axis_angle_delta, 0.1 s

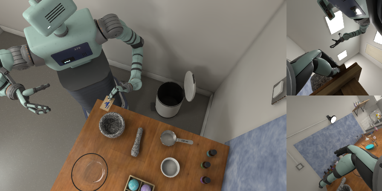R 403 -117 1241, 21 98 -8, 98 -20 9, 81, tips 13 -10 103, 18 89 104, 3 90 105. L 327 84 867, 37 -92 -16, -6 14 -99, 0, tips 13 -34 104, 17 -42 105, 3 -43 105. Camera 807 113 1873, -38 14 -92, 41 91 -3

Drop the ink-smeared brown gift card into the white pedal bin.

right position: -0.1 -0.2 0.1
left position: -0.9 3.3 0.9; rotation: 0.52 0.19 0.84 5.4; gripper: 0.0; thumb: 0.1 -1.2 -0.5; index: 0.0 0.9 -0.4; middle: 0.0 0.4 -0.2
